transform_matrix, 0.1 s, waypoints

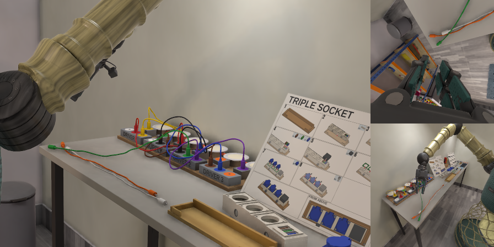R 754 48 1049, 8 60 -80, -96 -16 -21, 28. Camera -924 -935 1422, 91 33 -24, 35 -94 4
matrix: 0.259 -0.963 0.076 0.754 -0.785 -0.164 0.597 0.048 -0.563 -0.215 -0.798 1.049; gripper: 0.028

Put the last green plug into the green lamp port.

matrix: 0.118 -0.987 0.108 0.758 -0.668 0.001 0.744 0.124 -0.735 -0.160 -0.659 0.999
